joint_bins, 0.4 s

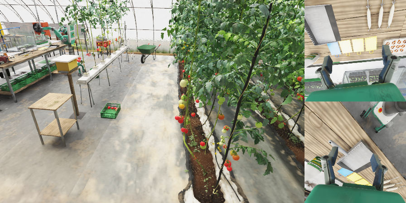R joints 147 18 58 119 -49 -65 48, 366 -100 1047, 10 -7 -99, -46 88 -11, 84. L joints 147 -2 4 63 -1 -84 4, 584 253 1175, 0 0 -100, 0 100 0, 116. Torso joints 255. Base. Camera -2631 5532 2020, 2 -88 -47, -100 -3 2

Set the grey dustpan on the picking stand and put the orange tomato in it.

120 114 135 135 105 139 106 157 128 128 128 128 128 128 128 255 128 128 128 128
